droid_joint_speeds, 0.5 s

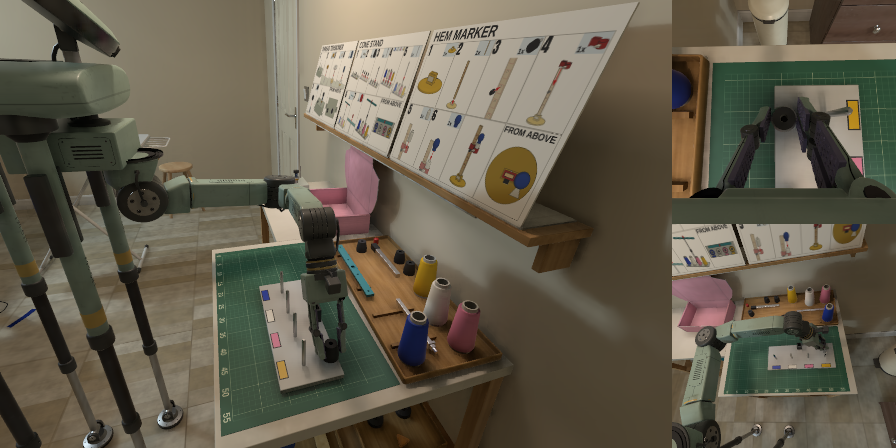R joints -15 84 83 107 95 69 -2, 603 -424 43, 0 -50 -87, -100 0 0, 33. Torso joints 619. Base. Camera 442 -892 549, 29 85 -43, 95 -31 4

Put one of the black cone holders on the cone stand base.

[0.00, 0.01, -0.02, 0.00, -0.02, 0.01, 0.00, 1.00, 0.000, 0.000, 0.000, 0.000]
